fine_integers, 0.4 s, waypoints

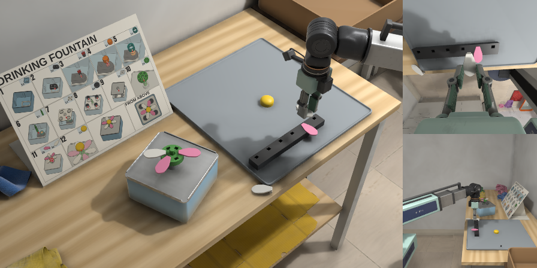R 438 -480 123, 0 0 -100, -100 3 0, 26. Base. Camera 1320 125 1109, -45 -52 -72, -76 65 0
43800,-47975,12299,21835,-22554,-58,2578,0,0,0

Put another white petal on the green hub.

59908,-50081,17150,21295,-23153,19,0,4,-2,0
